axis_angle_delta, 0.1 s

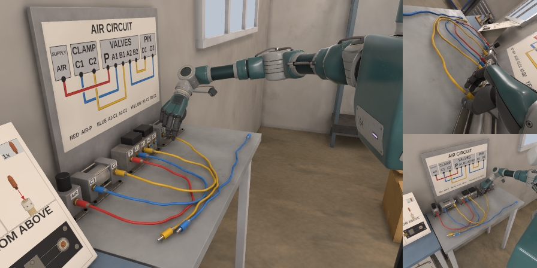R 581 -388 46, 21 11 -97, 12 98 13, 21, tips 16 29 124, 24 65 125, 6 65 126, -9 39 65, -21 39 59. Base. Camera 356 611 454, 12 -92 -37, -99 -12 0

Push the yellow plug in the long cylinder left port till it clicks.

position: -0.6 0.2 -0.3; rotation: -0.34 -0.69 0.64 7.0; thumb: 0.0 0.0 0.0; index: 0.0 0.0 -0.1; middle: 0.0 0.0 0.0; ring: 0.0 0.1 0.1; little: 0.0 0.0 0.0
